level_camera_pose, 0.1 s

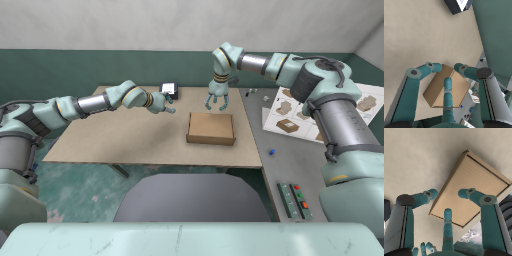R 118 458 498, 0 100 3, -8 3 -100, 48, tips 0 -32 147, 27 16 147, -27 16 146. L -111 462 490, 43 73 53, 14 -63 76, 29, tips 0 23 147, 19 -11 147, -19 -11 146. Base. Head 0 52. Camera 601, 0 79 61, 100 0 0
R529614374500600503492503400048t500500500i500500500m500500500 L472615372543573553514437576029t500500500i500500500m500500500 B500500500 E500500

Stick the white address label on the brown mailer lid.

Rm500501500 L466616378553559561510424564030i501500500
